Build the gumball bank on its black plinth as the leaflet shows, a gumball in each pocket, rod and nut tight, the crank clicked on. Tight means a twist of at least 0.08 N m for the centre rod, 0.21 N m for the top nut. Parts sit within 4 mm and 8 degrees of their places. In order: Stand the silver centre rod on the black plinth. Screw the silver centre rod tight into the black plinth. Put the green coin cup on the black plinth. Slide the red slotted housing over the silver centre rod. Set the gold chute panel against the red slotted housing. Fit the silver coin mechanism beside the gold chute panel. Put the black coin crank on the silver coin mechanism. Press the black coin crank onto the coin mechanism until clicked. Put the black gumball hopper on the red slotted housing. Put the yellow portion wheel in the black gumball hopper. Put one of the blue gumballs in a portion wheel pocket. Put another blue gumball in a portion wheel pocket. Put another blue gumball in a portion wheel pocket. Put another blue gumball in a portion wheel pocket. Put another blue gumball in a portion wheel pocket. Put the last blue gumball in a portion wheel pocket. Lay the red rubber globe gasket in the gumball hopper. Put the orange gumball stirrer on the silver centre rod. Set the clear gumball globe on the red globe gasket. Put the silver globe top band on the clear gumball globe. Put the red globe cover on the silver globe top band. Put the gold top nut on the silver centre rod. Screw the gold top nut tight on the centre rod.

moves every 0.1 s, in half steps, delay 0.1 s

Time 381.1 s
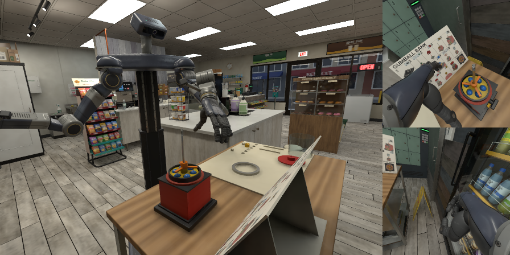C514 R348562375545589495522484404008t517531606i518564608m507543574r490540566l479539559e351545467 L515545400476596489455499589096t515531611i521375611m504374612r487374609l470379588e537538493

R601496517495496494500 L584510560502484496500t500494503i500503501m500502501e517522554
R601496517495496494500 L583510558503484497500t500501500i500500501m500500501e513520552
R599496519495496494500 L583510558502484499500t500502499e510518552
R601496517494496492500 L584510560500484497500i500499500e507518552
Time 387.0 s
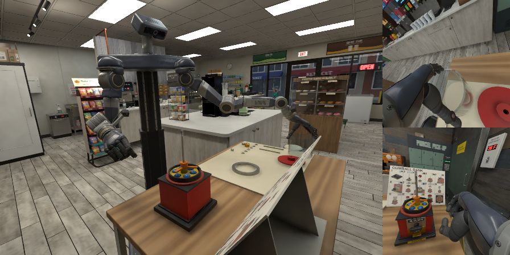C514 R451559391564576488528462412008t517531606i518564608m507543574r490540566l479539559e388564487 L655578490500599490401501513096t515529613i521384618m504383619r487383616l472387596e556529530

Li501500500m500504503r500507504l500505503
Li500499499m500504503r500507503l500508505
L496500501i500499499m500505503r500506503l500507505
Lt500497502i500503502m500501500r500502501l499499499
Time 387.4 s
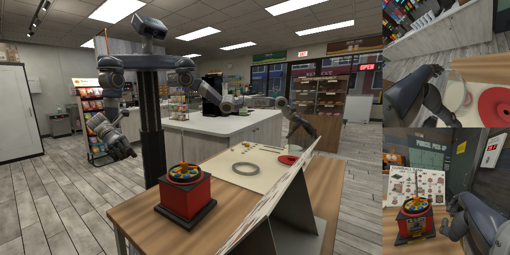C514 R451559391564576488528462412008t517531606i518564608m507543574r490540566l479539559e388564487 L655578490500599490401502513096t515531612i521384618m504387622r487391620l473397603e556529530

Lt500490506i500508504m500503500r500502501
Lt500483508i500512504m500506500r500502500l500497499
Lt500483508i499511504r500502501l500498499
Lt500486505i499514505m500510503r501505501
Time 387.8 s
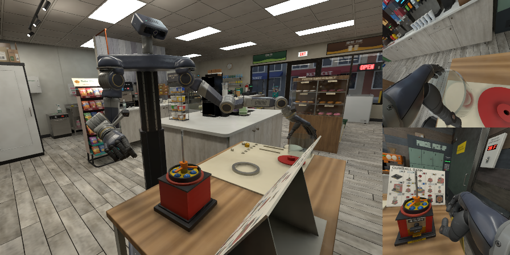C514 R451559391564576488528462412008t517531606i518564608m507543574r490540566l479539559e388564487 L655578490500599490401502513096t515522617i521388620m504389622r487392621l472394601e556529530

Lt500486504i499515505m500511503l500502501
R497500500 Lr501506502l500502501
Lt497489503i500517505m500511502
hold
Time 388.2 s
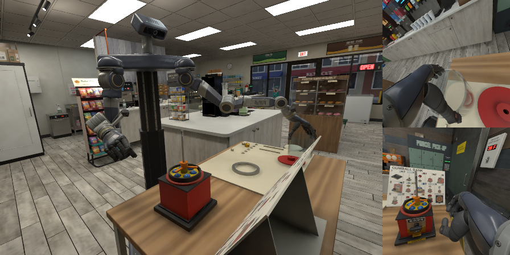C514 R451559391564576487528462412008t517531606i518564608m507543574r490540566l479539559e388564487 L654578490500599490401502513096t518519619i521387620m504389623r487393621l472399604e556529530

L497496500t495489503m500512502r501507502
L497478500
L498458501
L500442503t495489502r501506501
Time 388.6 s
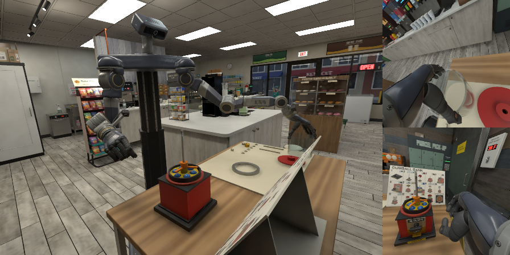C514 R451559391564576488528462412008t517531606i518564608m507543574r490540566l479539559e388564487 L655575489500599490401501513096t517521619i521388620m504390623r487393622l472399604e556529530

L497442503
L496462501
hold
Lt495491502i500516505r501506502
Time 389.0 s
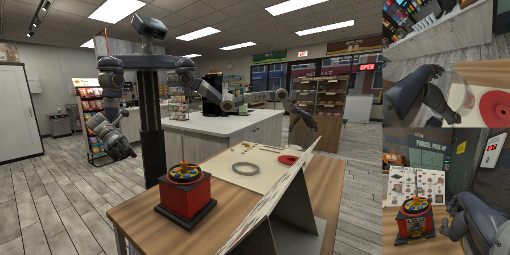C514 R451559391564576487528462412008t517531606i518564608m507543574r490540566l479539559e388564487 L654567490500599490401502513096t516520619i521388621m504390624r487393622l472399604e557527531

hold
L494492500
L479478491500504500500
L460464481500508500500e493512514
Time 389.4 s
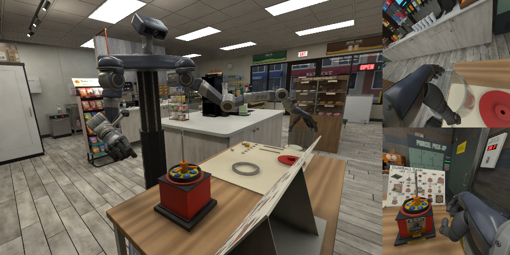C514 R451559391564576488528462412008t517531606i518564608m507543574r490540566l479539559e388564487 L653566489500599490401501514096t515521618i521389621m504390624r487394622l472399604e557528531

L443448470500510500500e489516515
L431438461500514500500t496492503m501510502e489516509
L426432455500514500500e493510504
L426434455500514500500
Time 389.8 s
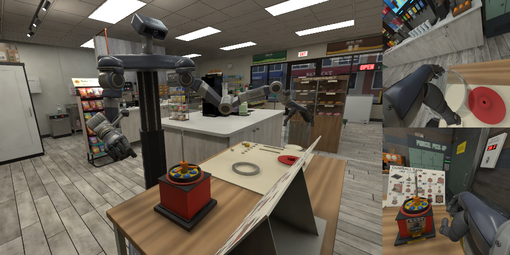C514 R451559391564576488528462412008t517531606i518564608m507543574r490540566l479539559e388564487 L640554480500599490403502523096t515522618i522390621m505391624r488394622l472399604e554532534

L427432457498516501500
L426432458500516503500
L424432457501514502500
L423432455500514500500t498490502m500509501r500505501
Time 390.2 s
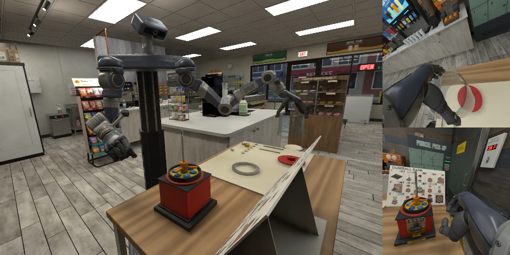C514 R451559391564576488528462412008t517531606i518564608m507543574r490540566l479539559e388564487 L624539470498599490406502534096t514523618i522390621m505391624r488394622l472399604e554532532

L423434455500516500500e513482484
L422436453500516500500e515476480
L420440452500516503500e512478471
L418444449500518503500e511478467
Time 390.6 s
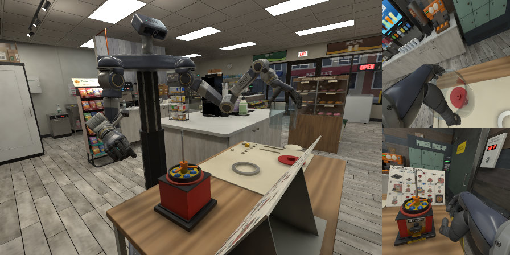C514 R451559391564576487528462412008t517531606i518564608m507543574r490540566l479539559e388564487 L607526460497599490410502544096t515521618i522390621m505391624r487394622l472399604e557528528

L415450449500518500500t498491503i499515504e510480465
L413454450500516500500e508480462
L413460450500516500500e505480459
L411464447500518500500e503478453
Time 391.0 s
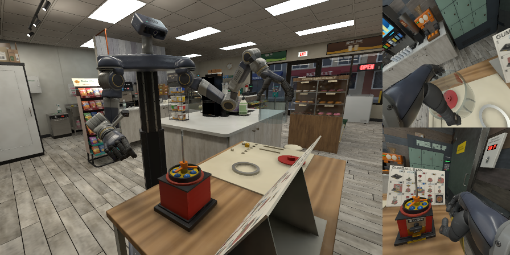C514 R451559391564576488528462412008t517531606i518564608m507543574r490540566l479539559e388564487 L589517448496599490417502555096t516522618i521390621m505391624r487395622l472399604e558524520

L409468448500518500500e499482452
Re492500496 L409472448498518501500e496482449
L410476445500518503500e494484450
L410478445500518500500e491480445
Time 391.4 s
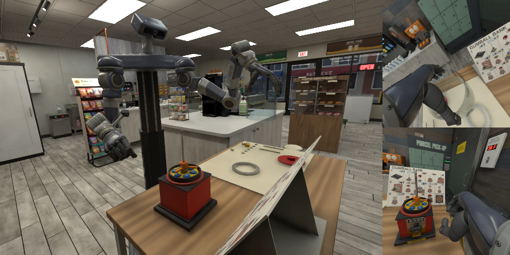C514 R451559391564576487528462412008t517531606i518564608m507543574r490540566l479539559e387564487 L570511436494599491425502566096t516522618i521390621m505391624r487395622l472399604e558520509

L408480447500518500500e486482443
L408482447500518500500e484482443
L408484447500518500500e481480443
L409484448500518500500e476480444
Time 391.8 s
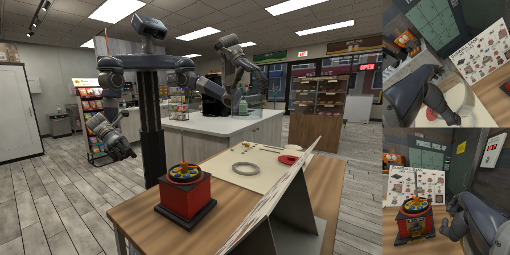C514 R451559391564576487528462412008t517531606i518564608m507543574r490540566l479539559e387564487 L550508423493599492435502576096t516522618i521390621m505391624r487395622l472399604e554515496

L411484447498518501500e471482444
L410484445498518501500e468480443
L408488447500518500500e466476445
L408488447500518500500e463476447
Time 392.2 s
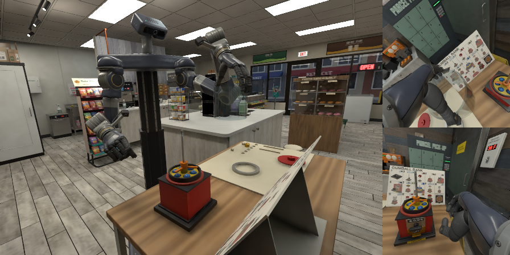C514 R451559391564576488528462412008t517531606i518564608m507543574r490540566l479539559e387564487 L530505410492599493446502584096t516522618i521390621m505391624r487395622l472399604e548511483

L408488447498518501500m499509502r501506501e459478448
L409488448497518500500e455478449
L411490447499518498500e452476452
L411490447500518500500e449474454
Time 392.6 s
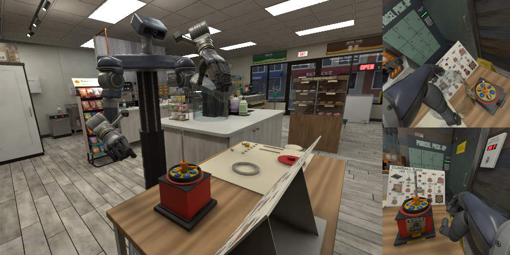C514 R451559391564576488528462412008t517531606i518564608m507543574r490540566l479539559e387564487 L510503398491599494459502591096t516522618i521390621m504391624r487395622l472399604e538505472

L409490448498518501500e446474457
L413494450498516501500e449476464
L435516463497512500500e461500478
L459544477497508500500e479524494
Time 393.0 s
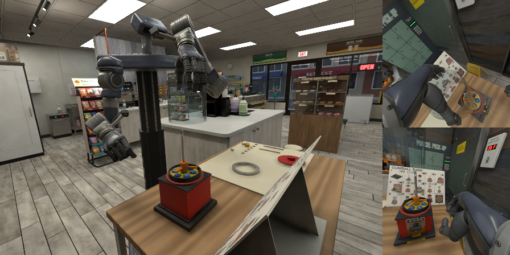C514 R450560391564576488528462412008t517531606i518564608m507543574r490540566l479539559e387564487 L492504386490599495470502595096t516522618i521390621m504391624r487395622l472399604e527501464

L482564491
L498574501
L504576505
L503576503
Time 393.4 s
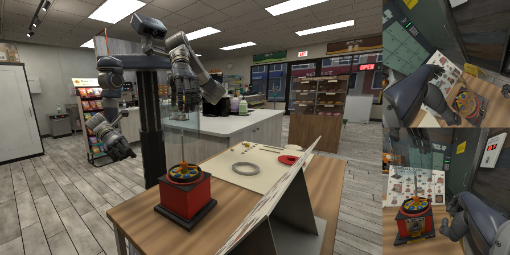C514 R451559391564576488528462412008t517531606i518564608m507543574r490540566l479539559e387564487 L490520385490599494471503596096t516522618i521390621m504391624r487395622l472399604e527512467

L500576503
L500576503
L500568503e504534520
L500556503
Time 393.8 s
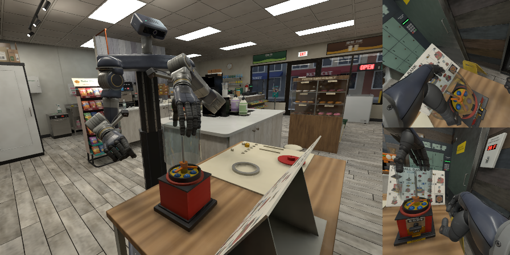C514 R450559391564576488528462412008t517531606i518564608m507543574r490540566l479539559e387564487 L490537385490599494472503596096t516522618i521390621m504391624r487395622l472399604e527522472

L501530504
hold
Li499515505m501509501r501507502
hold
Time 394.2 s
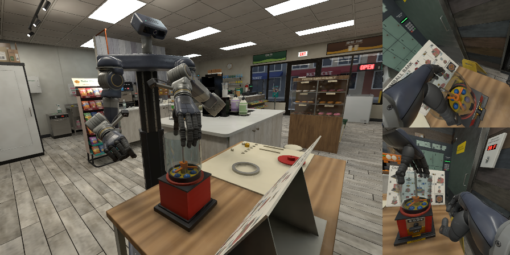C514 R451559391564576488528462412008t517531606i518564608m507543574r490540566l479539559e387564487 L490541385490599494471503596096t516522618i521390621m504391624r487395622l472399604e527524473

hold
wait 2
L501498504
hold
hold
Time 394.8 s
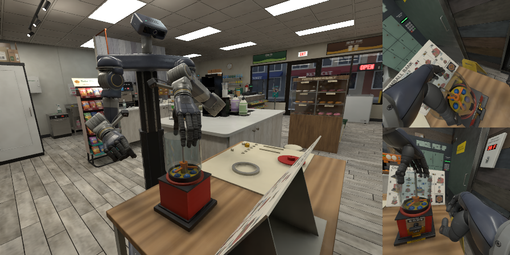C514 R451559391564576488528462412008t517531606i518564608m507543574r490540566l479539559e387564487 L490541385490599494471503596096t516522618i521389622m504392624r487395622l472399604e527524473

hold
L503502503498500501500
L504510505496500501500
L504516505496500501500
L501518504
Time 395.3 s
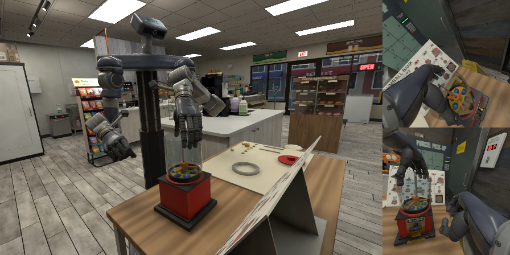C514 R451559391564576488528462412008t517531606i518564608m507543574r490540566l479539559e387564487 L490544385489599492471504596096t516522618i521389622m504392624r487395622l472399604e528526475

L500518503
L500516503
L500510503
hold
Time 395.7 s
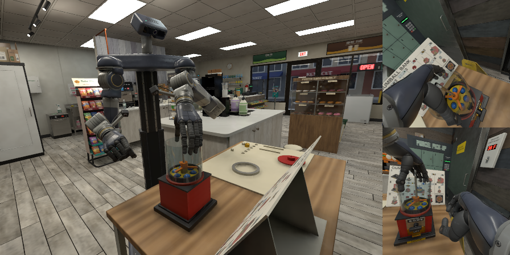C514 R451559391564576488528462412008t517531606i518564608m507543574r490540566l479539559e387564487 L490547385489599492472505596096t516522618i521389622m504392624r487395622l472399604e528528477

hold
L500498503t497491504i499513504m500506501r501504501
Lt497497501i500504501m500502500r500502500l500499500
Lt500500499i500499500m500499500r500499500
Lt501501499i500498499m500498499r500498499l500498499
Lt501503498i500498498m500497498r500497498l500497499
Lt499504498i500497498m500496497r500496498l500497498
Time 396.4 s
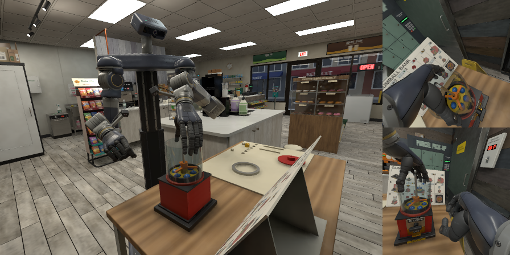C514 R451559391564576488528462412008t517531606i518564608m507543574r490540566l479539559e387564487 L490547385489599492471504596096t517524616i521386620m504389624r487393622l472397603e528528476

Lt499510492i499490492m500487490r501487491l499485488
Lt497510489i500489491m500487490r500484489
L500500503t498508493i500493494m500491493
Lt500503497r500493495
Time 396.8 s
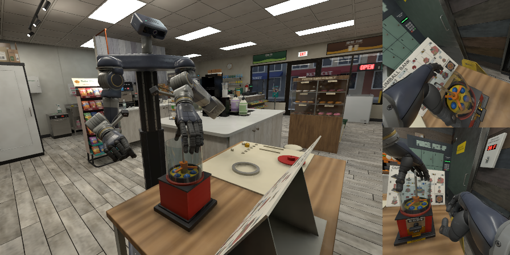C514 R451559391564576488528462412008t517531606i518564608m507543574r490540566l479539559e387564487 L490547385489599492471505596096t514534609i521377612m504376614r487378612l472384594e528528476

L500496503t501497503l499496496
L502476506l499496496
L505452506t500498502
L505442506l500498498
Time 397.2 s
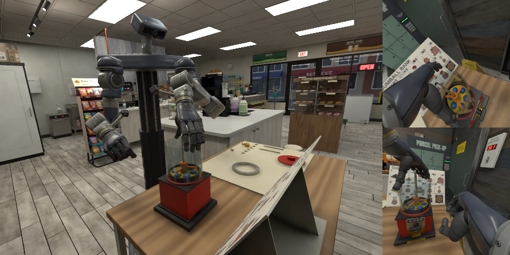C514 R451559391564576488528462412008t517531606i518564608m507543574r490540566l479539559e387564487 L491544385489599492471505596096t515532610i521375611m504375613r487374609l471380589e528526475

L505446506e508470485
L502468506
R500498503 L501488504
hold
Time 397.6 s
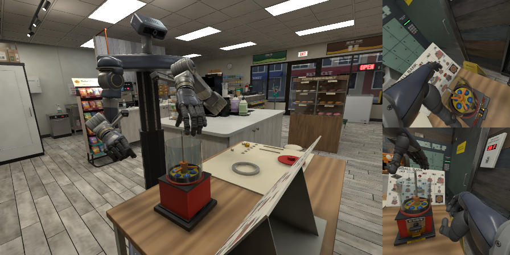C514 R451559391564576488528462412008t517531606i518564608m507543574r490540566l479539559e387564487 L492535386489599492471505596096t515532611i521375611m504375613r487374609l471379588e529522473

hold
hold
Lt500498502i499502503m500507502r500502501
Lt501493506i497508507m500538504r500520507l500507506
Lt501487509i495515510m501568486r500565498l503542518
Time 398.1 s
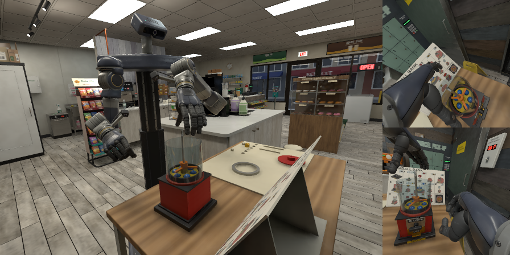C514 R451559391564576488528462412008t517531606i518564608m507543574r490540566l479539559e387564487 L492535386489599492471505596096t515529614i520378614m504389616r487380611l471381590e529522473

Lt498484509i495516509m502566466r502577472l507573501
Lt500487506i497512506m501539462r503556454l508569466
Lt500493503m501513479r502521465l505537458
Li500502501m500503493r501504482l501508471
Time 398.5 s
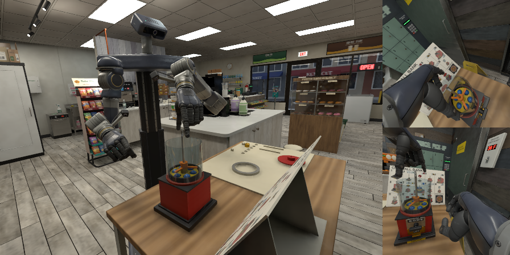C514 R451559391564576488528462412008t517531606i518564608m507543574r490540566l479539559e387564487 L492535386489599492471505596074t515513623i515394624m506455579r490459574l479461570e529522473

Lm500502495l500500494
L504500505t500491501i500504501r500500496l500500496
L522502513t500488502i500512502r500500498
L543504526498502501500t500487501i500512501
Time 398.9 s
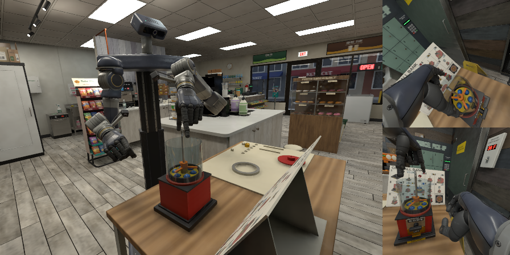C514 R450559391564576488528462412008t517531606i518564608m507543574r490540566l479539559e387564487 L494535387490599492471505596060t515505624i515402626m506457574r490460566l478461560e530523475

L566506538t500490497i500507499
L584510547497502503500t500489490i500503497
L589512550497504503500t501488483i500508488e544530568
L588516552498504501500t501491486i501512482e539528569
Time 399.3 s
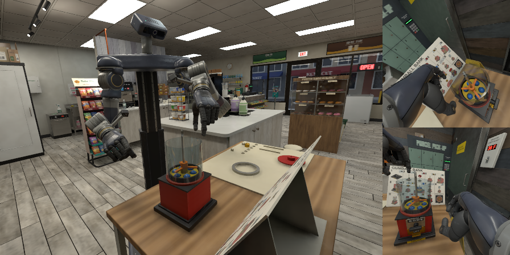C514 R451559391564576488528462412008t517531606i518564608m507543574r490540566l479539559e387564487 L510538396488599490473506596039t516489615i515413622m506457574r490460566l478461560e539530487

L583524553498504501500t501489491i501510485e528532571
L578532555498506501500t501490497i501509493
L570544556500506500500t500497500i500501499
L566554554503506500500t500497499i501505499m500500498r500500498l501499499
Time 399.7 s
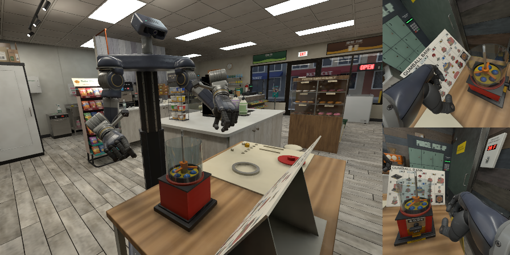C514 R451559391564576488528462412008t517531606i518564608m507543574r490540566l479539559e387564487 L528545408487599490477507597022t517478607i517426608m506457574r490460566l478461560e543539504

L562560552506508500500t500499500i501505500m500499500r500501500l501500500
L561562551506508500500i500505500m500500501r500500501
L561564548503506500500t500499500r500500501e491524555
L564564545502504499500t500498499i500503499m501500500e492518549
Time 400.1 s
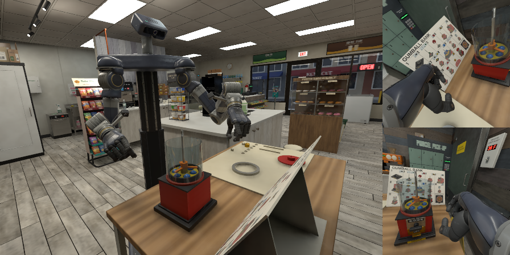C514 R451559391564576488528462412008t517531606i518564608m507543574r490540566l479539559e387564487 L542559419486599493483504598018t517477607i517430608m506457574r490460566l479461560e541546518

L566564544504504499500t500493497i501507497m500500497r500500497l500500498
L566564541t500500499i500502500m500499500r500500499l500499500
L568564540502502499500t500501501i499497501m500500501r500500501
L566562541502502499500i499496502l500500501
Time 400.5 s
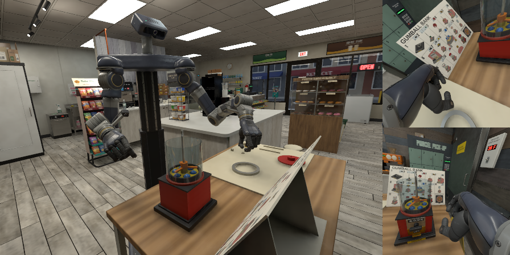C514 R451559391564576488528462412008t517531606i518564608m507543574r490540566l479539559e387564487 L557574428486599496485502599015t517474605i517433607m506456574r490460565l479461559e538549526

L564562542503502500500t500501501
L565560540503502497500
L551550533502502499500
L536536524502502499500
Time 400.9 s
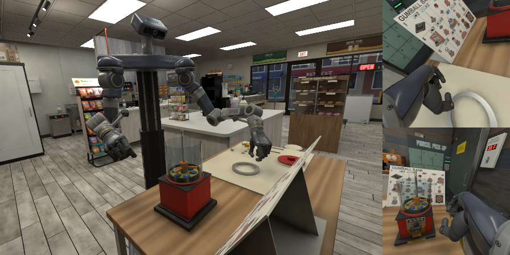C514 R451559391564576488528462412008t517531606i518564608m507543574r490540566l479539559e387564487 L571587437486599498487500599016t517475606i517431608m506457574r490460566l478461560e537550529

L520518515
hold
hold
hold
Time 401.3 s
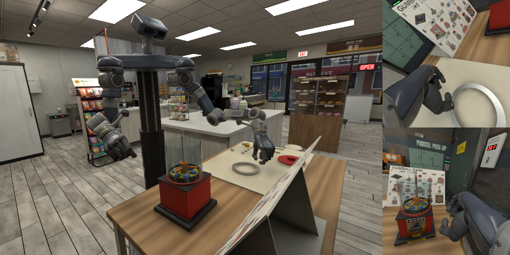C514 R451559391564576488528462412008t517531606i518564608m507543574r490540566l479539559e387564487 L574590439486599499487500599016t517475606i517431608m506457574r490460566l478461560e537550529

hold
hold
L497498500
L496498498
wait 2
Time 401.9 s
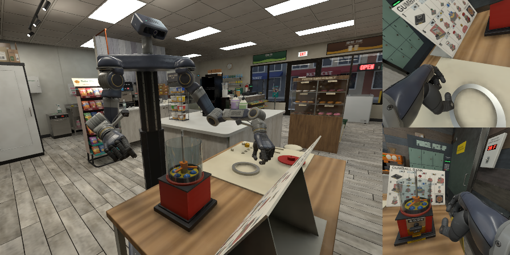C514 R451559391564576488528462412008t517531606i518564608m507543574r490540566l479539559e387564487 L573590438486599499487500599016t517475606i517431608m506457574r490460566l478461560e537550529

hold
L483516501e494504505
L469536500
L465548498498500501500
L467552499
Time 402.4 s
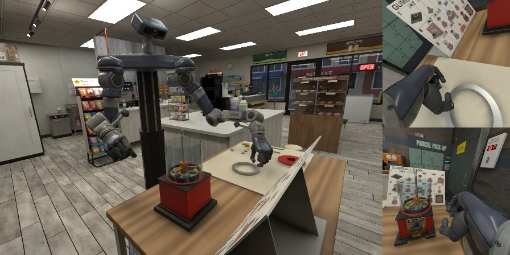C514 R451559391564576487528462412008t517531606i518564608m507543574r490540566l479539559e387564487 L569595438486599498487500599016t517475606i517431608m506457574r490460566l478461560e534552530

L479550500
L488542502
L496524501
hold
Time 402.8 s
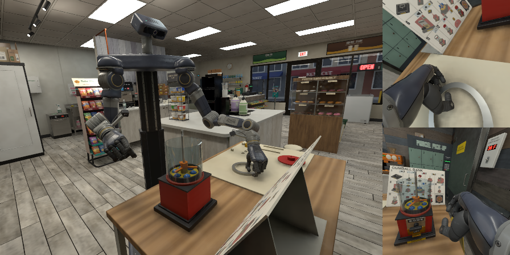C514 R451559391564576488528462412008t517531606i518564608m507543574r490540566l479539559e387564487 L566605437486599498487500599016t517475606i517431608m506457574r490460566l478461560e530554530

hold
L498502501
Lt500496500i500504500
Lt501495500i501505500
hold
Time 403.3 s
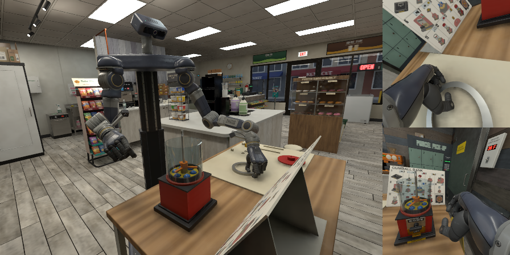C514 R451559391564576488528462412008t517531606i518564608m507543574r490540566l479539559e387564487 L566605437486599498487500599015t517474606i517433608m506457574r490460566l478461560e530554530

Li500505500
Li500505500
Lt500497500i501505500
Lt500497500i501505500
